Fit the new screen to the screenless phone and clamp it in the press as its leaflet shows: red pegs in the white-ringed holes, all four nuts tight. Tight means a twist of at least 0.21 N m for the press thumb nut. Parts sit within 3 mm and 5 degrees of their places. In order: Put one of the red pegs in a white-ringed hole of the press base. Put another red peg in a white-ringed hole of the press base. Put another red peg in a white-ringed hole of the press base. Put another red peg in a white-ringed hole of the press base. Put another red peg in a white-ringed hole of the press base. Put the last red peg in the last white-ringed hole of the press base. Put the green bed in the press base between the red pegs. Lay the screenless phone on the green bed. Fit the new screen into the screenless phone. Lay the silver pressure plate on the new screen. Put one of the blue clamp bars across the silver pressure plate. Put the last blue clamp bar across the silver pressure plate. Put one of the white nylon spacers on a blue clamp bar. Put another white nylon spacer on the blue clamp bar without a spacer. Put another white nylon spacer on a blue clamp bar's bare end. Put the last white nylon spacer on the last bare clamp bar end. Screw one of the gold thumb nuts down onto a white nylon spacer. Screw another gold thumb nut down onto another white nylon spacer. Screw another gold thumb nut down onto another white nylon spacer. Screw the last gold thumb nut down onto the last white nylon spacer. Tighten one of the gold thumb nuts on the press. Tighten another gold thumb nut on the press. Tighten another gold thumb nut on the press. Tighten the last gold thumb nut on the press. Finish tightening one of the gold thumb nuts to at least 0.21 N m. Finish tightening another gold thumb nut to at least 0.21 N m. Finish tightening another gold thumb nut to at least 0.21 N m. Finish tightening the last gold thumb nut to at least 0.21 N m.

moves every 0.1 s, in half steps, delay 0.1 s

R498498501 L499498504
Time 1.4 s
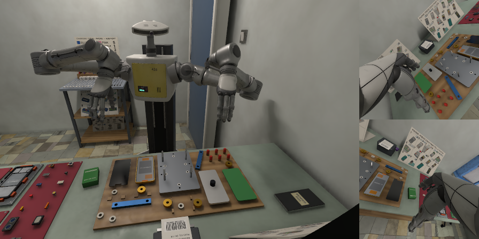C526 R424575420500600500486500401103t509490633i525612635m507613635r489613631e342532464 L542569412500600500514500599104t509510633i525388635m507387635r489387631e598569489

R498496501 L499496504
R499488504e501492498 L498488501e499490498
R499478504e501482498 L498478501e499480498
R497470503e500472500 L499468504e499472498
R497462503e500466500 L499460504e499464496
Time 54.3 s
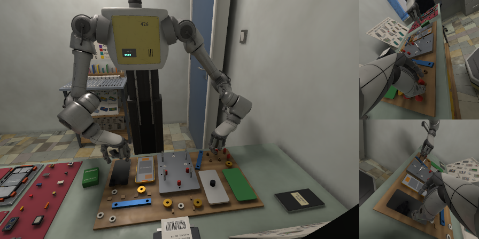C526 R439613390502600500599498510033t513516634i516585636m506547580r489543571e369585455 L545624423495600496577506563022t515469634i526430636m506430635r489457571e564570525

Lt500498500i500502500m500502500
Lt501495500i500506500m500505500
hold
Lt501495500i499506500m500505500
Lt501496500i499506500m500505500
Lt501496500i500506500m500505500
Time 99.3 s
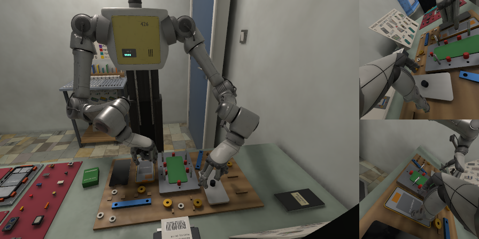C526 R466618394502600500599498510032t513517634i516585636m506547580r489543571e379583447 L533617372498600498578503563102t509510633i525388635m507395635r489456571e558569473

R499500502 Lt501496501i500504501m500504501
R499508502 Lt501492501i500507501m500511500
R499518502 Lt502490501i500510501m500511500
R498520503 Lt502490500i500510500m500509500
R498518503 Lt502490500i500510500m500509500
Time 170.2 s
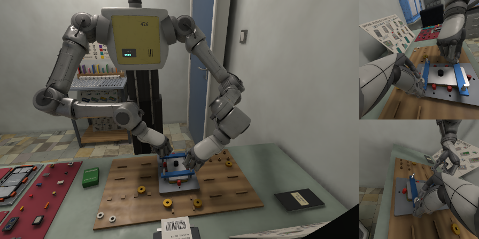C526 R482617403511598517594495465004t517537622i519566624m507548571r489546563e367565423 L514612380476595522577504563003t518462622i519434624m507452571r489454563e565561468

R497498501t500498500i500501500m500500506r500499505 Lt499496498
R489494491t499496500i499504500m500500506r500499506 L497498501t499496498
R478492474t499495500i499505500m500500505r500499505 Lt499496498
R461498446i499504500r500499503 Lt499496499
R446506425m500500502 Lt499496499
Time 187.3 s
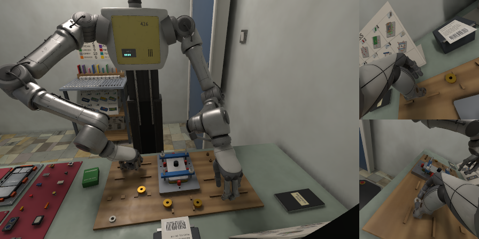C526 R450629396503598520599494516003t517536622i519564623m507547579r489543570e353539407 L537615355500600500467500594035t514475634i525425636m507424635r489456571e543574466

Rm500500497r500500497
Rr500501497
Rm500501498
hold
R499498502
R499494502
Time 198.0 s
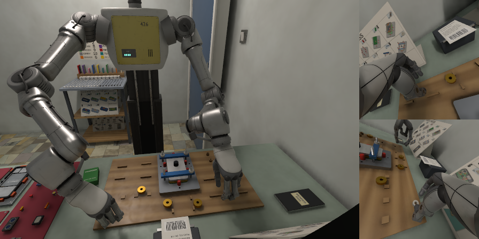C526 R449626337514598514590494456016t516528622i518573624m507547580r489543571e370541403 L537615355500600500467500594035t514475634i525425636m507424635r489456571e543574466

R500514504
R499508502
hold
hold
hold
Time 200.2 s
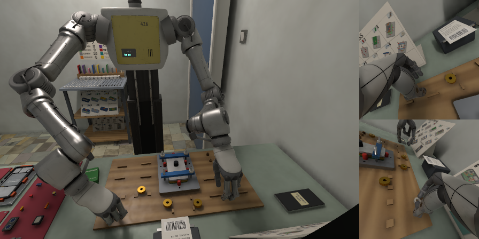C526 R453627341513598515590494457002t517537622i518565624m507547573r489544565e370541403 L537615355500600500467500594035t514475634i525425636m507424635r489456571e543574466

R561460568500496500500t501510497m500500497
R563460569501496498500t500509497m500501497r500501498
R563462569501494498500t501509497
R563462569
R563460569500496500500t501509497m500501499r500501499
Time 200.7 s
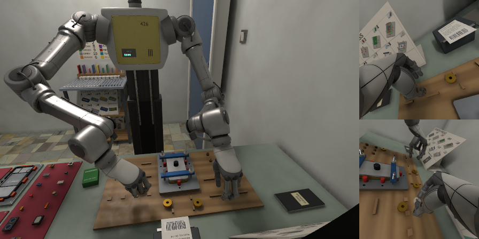C526 R469617358513598515592494461003t517537623i519565625m507548568r489545561e368540402 L537615355500600500467500594035t514475634i525425636m507424635r489456571e543574466

R561462568500494500500
R559464564501494498500
R549474553t501509497
R531494534t501509497
R513506517500498500500t501509497
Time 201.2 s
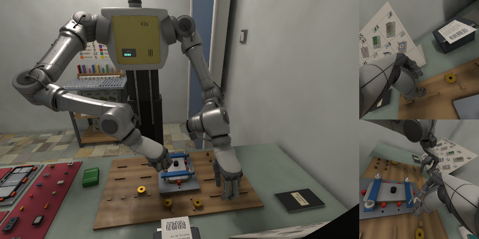C526 R485608374512598516593494464003t517537623i519565625m507549568r489546560e373543403 L537615355500600500467500594035t514475634i525425636m507424635r489456571e543574466

R503508507t501509497
R500502504t501509497
Rt501509497i502490495
Rt501509497
Rt500509497
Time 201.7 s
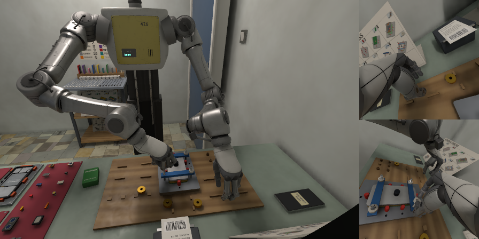C526 R487609376512598516593494465003t517537623i519565625m507549568r489546560e375545404 L537615355500600500467500594035t514475634i525425636m507424635r489456571e543574466

Rt500509497i501490495
Rt501509497
Rt501509496
Rt501510496
Rt500507497i501493496
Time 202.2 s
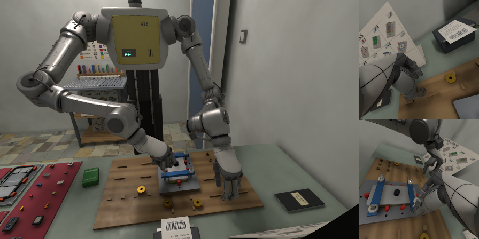C526 R487609376512598516593494465003t517537623i518565624m507549568r489546560e375545404 L537615355500600500467500594035t514475634i525425636m507424635r489456571e543574466

Rt500504498i501495497m500500501
Rt500504498m500499502r500500501
R499500502t500505499i501495498m500499503r500499502
Rt500505499
hold
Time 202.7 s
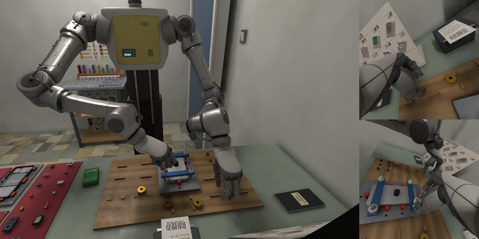C526 R487609376512598516593494465003t517537622i519564624m507548569r489546561e375545404 L537615355500600500467500594035t514475634i525425636m507424635r489456571e543574466

hold
R497500501502500501500
hold
R497500501
R499500502
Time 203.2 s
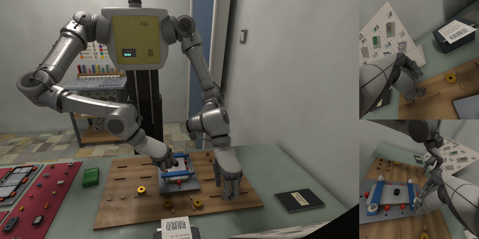C526 R487610376512598517593495465003t517537623i519565624m507548571r489545562e375544404 L537615355500600500467500594035t514475634i525425636m507424635r489456571e543574466

R499502502
R498504503
R498506503
R499506502
R499506502e506494494
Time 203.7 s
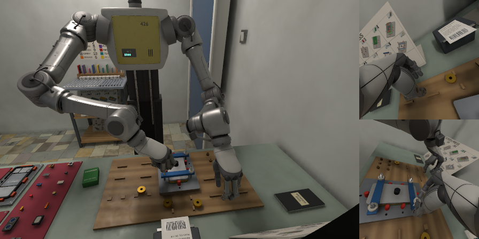C526 R487611376512598517593495465003t517537623i519565624m507548571r489545562e375545404 L537615355500600500467500594035t514475634i525425636m507424635r489456571e543574466

Re506494494
R499500502
hold
hold
hold
R499506502
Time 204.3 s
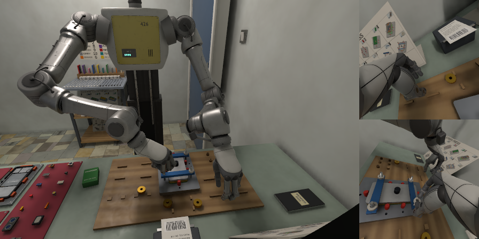C526 R487612376512598517593495465003t517537623i519565624m507548571r489545562e375545404 L537615355500600500467500594035t514475634i525425636m507424635r489456571e543574466

R499514502
R498518503
R498518503
R499514502
R499508502t500504499i501497499r500500501
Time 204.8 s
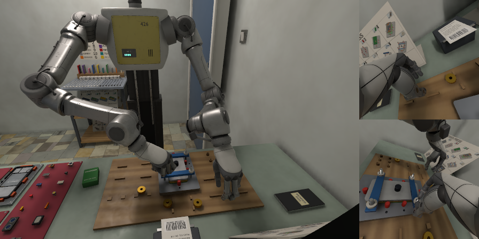C526 R487616376512598517594495465003t517537623i519565624m507548571r489545562e376546405 L537615355500600500467500594035t514475634i525425636m507424635r489456571e543574466

Rt500501500i500499500
Rt500499500i500501500r500500499
Rr500500499
Rt500498500i500501500
Rt499496500i499504500m500499504r500499504
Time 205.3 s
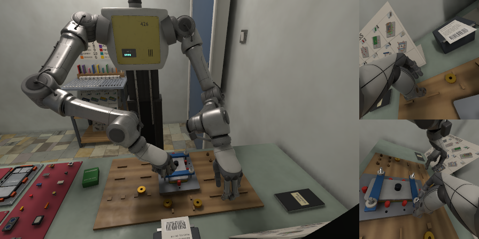C526 R487617376512598517594495465004t517536623i519565624m507548571r489545562e377547405 L537615355500600500467500594035t514475634i525425636m507424635r489456571e543574466

Rt499493500i499507500m500500506r500499506
Rt499494499m500500506r500499506
Rm500500505r500499505
Rm500500504
Rr500500502
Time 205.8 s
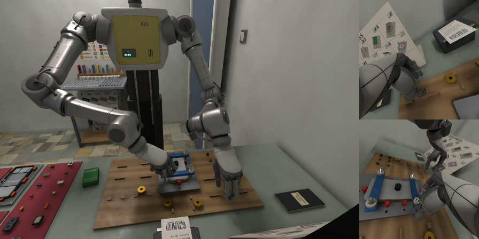C526 R487617376512598517593495465014t516529622i518572624m507547578r489543570e377547405 L537615355500600500467500594035t514475634i525425636m507424635r489456571e543574466

Rr500500501
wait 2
R498496503
R498476503
R491460499499500502500 L494498501
R465474485491500506500 L479504499
R435502472484500511500 L458512495
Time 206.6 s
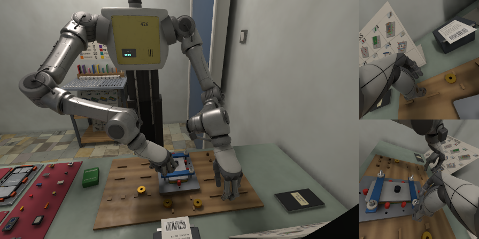C526 R486613376511598516593495465015t516529622i518573624m507547580r489543571e375545404 L537615355500600500467500594035t514475634i525425636m507424635r489456571e543574466

R415522462483500513500 L433520490
R416532465483500513500 L415524488
R440534476486500510500 L428520490500500500500
R469530490491500506500 L451514495
R488518497 L477508499
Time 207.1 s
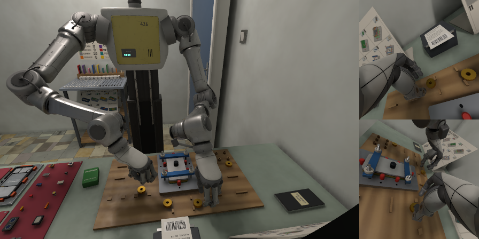C526 R467618367501600502594499465015t516529622i518573624m507547580r489543571e365544406 L521620352500600500467500594035t514475634i525424636m507424635r489456571e532577462

R496508500 L490504501
hold
hold
hold
hold
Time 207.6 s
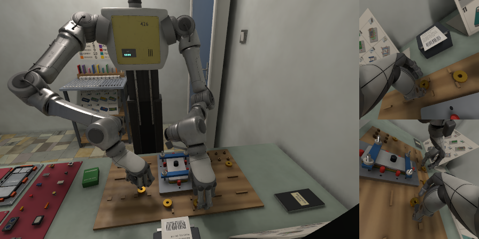C526 R466621366500600501594500465015t516529622i518573624m507547580r489543571e364546407 L517621352500600500467500594035t514475634i525424636m507424635r489456571e530577462

hold
hold
hold
R502498501 L501498503
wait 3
Rt500499501i500501501m500500501
Rt498493507i499510508m499499512
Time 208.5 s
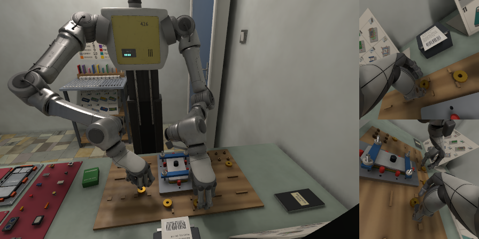C526 R466621366500600501594500465015t516529622i518573624m507547580r489543571e364546407 L517621352500600500467500594035t514475634i525424636m507424635r489456571e530577462

Rt496480512i501525512m498515537
Rt494468510i505533509m499539550
Rt495470504i507524503m500562540
Ri506511500m501544519
Ri504506499m501526502
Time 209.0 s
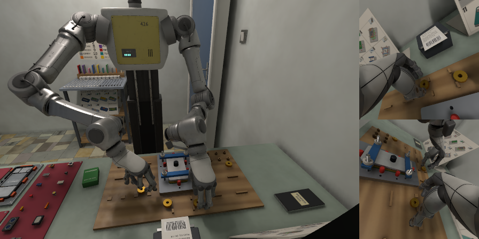C526 R466621366500600501594500465090t510495634i523608636m506595635r489543571e364546407 L517621352500600500467500594035t514475634i525424636m507424635r489456571e530577462

Rt500496499m501511499
hold
hold
Rt501506501i500495501m500494501 L501506503500490500500
R501500503t501509501i500491501m500489500 L500514504500482500500
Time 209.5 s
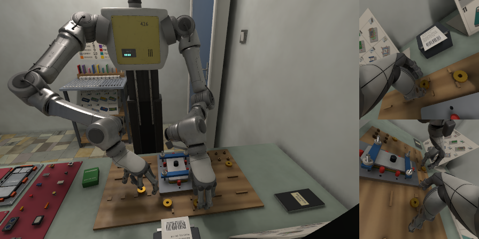C526 R466621366500600501594500465103t509490633i526612635m507612635r489543571e364546407 L518622352500600500466500594035t514475634i525424636m507424635r489456571e530577462

Rt502512500i500489500m500488500 L498520503500486500500
R499500502t502511500i500490500m500490500 L499518502
Rt502510500i500490500m500490500 L499514502
R501500503t502509500i500490500m500489500 L499508502
Rt502510500i500489500m500489500
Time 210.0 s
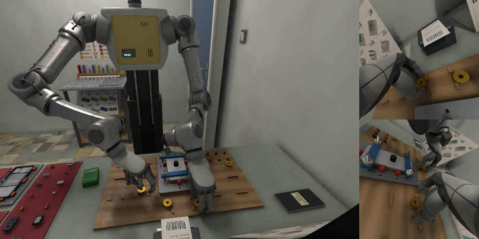C526 R466622365500600501594500465072t511507634i525595636m507594635r489543571e365546407 L517626352500600500459500591035t514475634i525424636m507424635r489456571e526578462

Rt502511500i500490500m500489500
R499498502t502511500i500489500m500489500 Lt500499500i500502500m500501500
Rt502510500i500489500m500495500 Lt501495500i500505500m500505500
Rt501507500i500495500m500495500 Li500506500
Rt500502500i500496500m500496500 Li500506500m500505500
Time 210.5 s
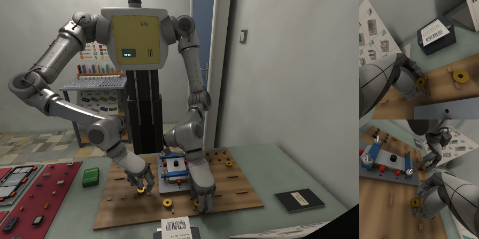C526 R466622366500600501594500465040t514523634i525578636m507580635r489543571e365546407 L517627352500600500459500591030t515473634i525428636m507426635r489456571e526578462

Rt500498500i500499500m500499500 Lt501496500i500506500m500505500
Rt500503499i500496499m500498499 Lt500501500i500501500m500505500
Rt500500501i500499500m500499500 Lm500505500
Rt500501500i500499500m500499500 Lt500495499i500504499m500501499
Rt500505499i500498499m500497499r500500499 Lt501487497i499507498m500502498r500500497
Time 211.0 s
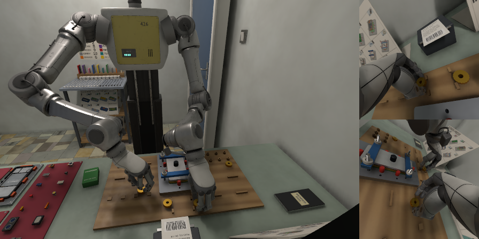C526 R466622365500600501594500465035t514524634i525575635m507576635r489543571e365546407 L517627352500600500459500591025t515473634i525431636m507432636r489456571e526578462

Rt500501500i500501500m501500500r500500501 Lt501488497
R501500503m500501500 Lt501488497i499507498m500504498r500500497
Rr500500501 Lt501488498r500500497
Lt501489498i499508498r500500497
R499500502 Lt501488497r500500497
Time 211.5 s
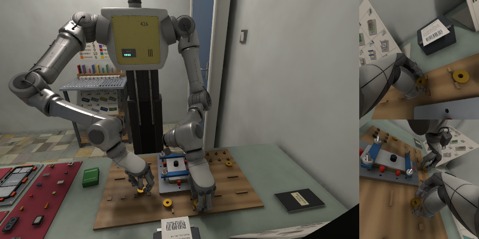C526 R466622366500600501594500465035t514525634i525576635m507576635r489543572e365546407 L517627352500600500459500591022t515470634i526432636m507432634r489456567e526578462

Lt501488497r500499497
hold
R501500503 Lt501488497r500499497
L501496503
R499500502 L501492503
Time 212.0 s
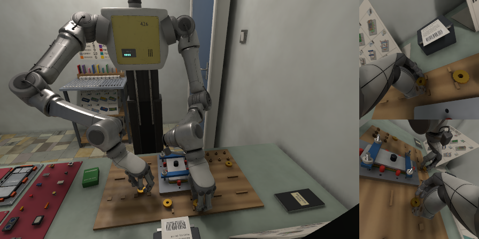C526 R466622366500600501594500465035t514525634i525576635m507577635r489543572e365546407 L517627352500600500459500591022t515470634i526432636m507432634r489455563e526578462

R499500502 L499474502t501488497r500499498e510494492
L499454502
L498438511500504500500t501487497i498509497r500499499
R501500503 L498432522500508500500t501486496
L495444537502520501500t501485496m499505499r500499500
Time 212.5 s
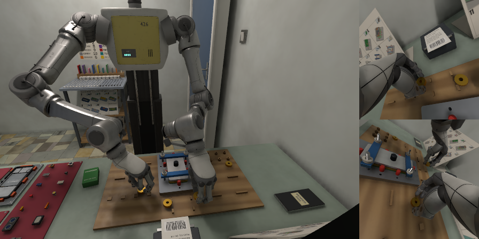C526 R466623365500600501594500465035t514525634i525576635m507577635r489543572e365546407 L517617353500600500460500592022t515470634i526432636m507432634r489454560e529578462

L493464548502532501500t501484495i499510497m499506498
R499500502 L491478558500536500500t501484495i499511497
R499502502 L491482563500538500500t501484496
R499508502 L490482565502538501500t501484496
R499516502 L490482565502538501500t501484496e556490543
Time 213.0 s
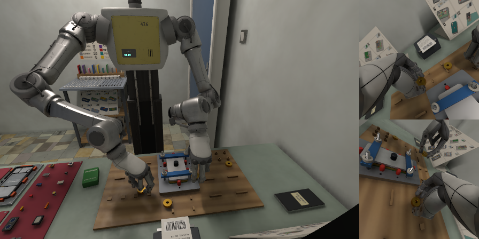C526 R466624365500600501594500465035t514525634i525576635m507577635r489543572e365547407 L515608367500600499489501599021t515469634i526432636m506432635r489453560e539579472

R501514503 L489484562502538501500t501484495
R500508504t500502500i500498500m500499500 L491486558502536501500t501484495
R498504503t501506500i500495500m500496500 L494498543502526501500t501484495
Ri500495500 L496510526502514501500t501484495
Rt501505500i500495500m500496500 L495512511t501484495
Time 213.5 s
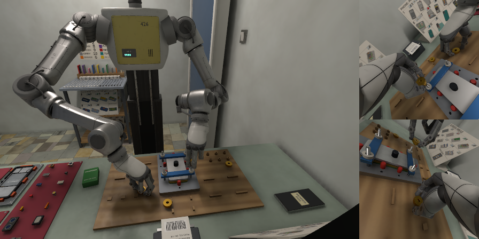C526 R466627366500600501594500465029t515529634i525573635m507574635r489543572e366548408 L513606380501600500517500599021t515469634i526432636m506432635r489453560e551577483

Rt501504500i500495500m500501500 L497506505t501484495
Rt501504500i500495500 L499502502t501484496
Rt500502499i500498499m500499499 Lt501484496
Rt501509497i499495498m500494498r500500497 Lt501484496
R499498502t501515495i499492497m500491498 Lt501484495
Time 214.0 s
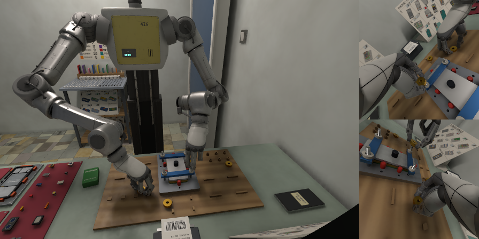C526 R466627366500600501594500465023t515532634i526570636m507573635r489543572e366548408 L513608381500600500518499598021t515469634i526432636m506432635r489453560e551577484

R499496502t501516495r500500497 Lt501484495i497511496
R499492502t501510497i499494498m500496499r500500497 Lt501484495
R500480507498498499500t500509498r500500497 Lt501484495m501505498
R505466518498494499500t500509498r500500497 Lt501484496
R520460543500482500500t500510498r500500497 Lt501484496
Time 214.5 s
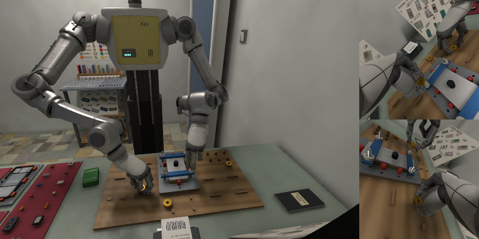C526 R466624366500600500594500466021t516533634i526569635m507571635r489543566e365548408 L513608381500600501518499598021t515470634i525432636m507432635r489453560e551577484

R530458569500472500500t501511497i499495499r500501497e505466477 Lt501484496
R534458581500466500500t501511497i499494499m500496499r500501497 Lt501483496
R535458586502466501500t501513496m500495498 Lt501483496i499511497
R537458587502464501500t501514496i498492498m500493498r500501498 Lt501483495
R535458586502464501500t501515495i498491497 Lt501483495
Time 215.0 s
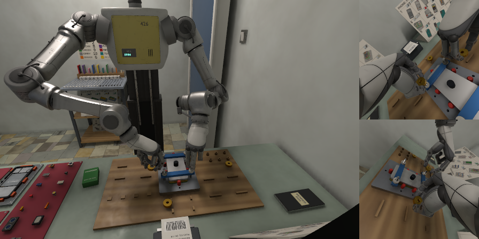C526 R474614385500600499600500492021t516533634i526569636m507571635r489544562e366541404 L513608381500600501518499598022t515470634i526432636m507432635r489453560e551577484

R534458584500466500500t501515495r500501499 Lt501483495
R532464580500468500500t501515495m500493497r499502499 Lt501484495
R523482557503476499500t501515496i499492498 Lt501484495
R512502529503488499500t501515496 Lt501484495
R502508511t501515496 Lt501484495
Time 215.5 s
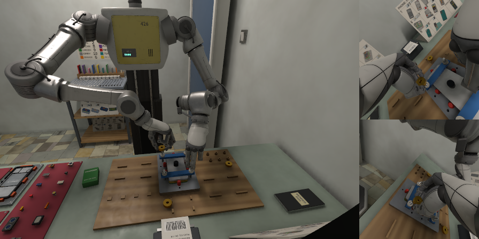C526 R482606403500600499598500518020t516533634i526569635m507571635r489547560e372535399 L513608381500600500518500598021t515469634i526432636m507432635r489453560e551577484

R498504506502498501500t501512496i499493498m500495498 Lt501484495
R500500504t500510497i499495498m500496498 Lt501484496m499505499
Rt500510497 Lt501484496
Rt500510498m500496499 Lt501484495
Rt500510498 Lt501484495m500505498
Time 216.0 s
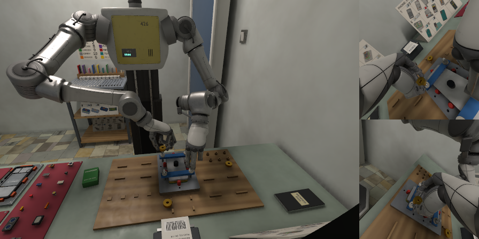C526 R483608404500600500598500519021t516533634i526569635m507571634r488547560e374535399 L513608381500600500518500598021t515469634i526432636m507432635r489453560e551577484

Rt500510498 Lt501484496
Rt500510497 Lt501484496i498512496
Rt500510497 Lt501484496
Rt500510497 Lt501484495
Rt500510497 Lt501484495
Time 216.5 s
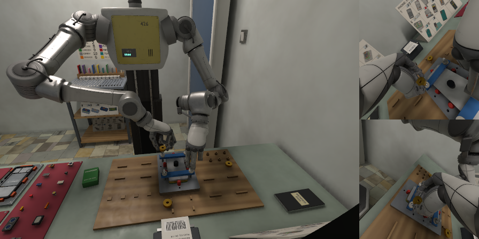C526 R483608404500600500598500519021t516533634i526569635m507571635r488547560e374535399 L513608381500600500518500598021t515470634i526432636m507432635r489453560e551577484

Rt500510497m500495498 Lt501484495
R497498501t500510497 Lt501484495
Rt500510497 L496496502t501484496
R496498502498500499500t500510497 Lt501484496
Rt500510497i499495499 Lt501484496
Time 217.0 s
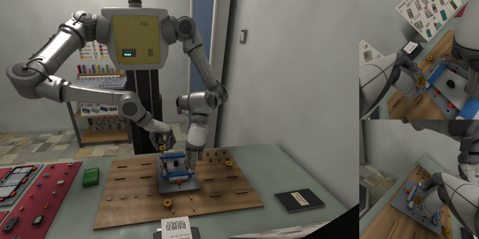C526 R483608403500600500598500519021t516533634i526569635m507571634r488547560e373535399 L513608381500600500518500598021t515470634i526433636m507432635r489453560e551577484

Rt500510497 Lt501483495
R499498502t500510497 Lt501483495
Rt500510498 L499498502499502502500t501483495
R496500502t500510498 L500498500498502503500t501484495
R495500504502500501500t500510498 L500498500498500503500t501484495
